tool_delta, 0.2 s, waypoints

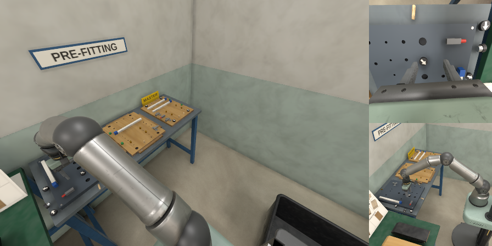R -542 624 381, 3 100 -6, -57 -3 -82, 59. Base. Camera 674, 0 63 77, 100 0 0

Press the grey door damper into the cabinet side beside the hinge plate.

R529548508502510505500 B500500500
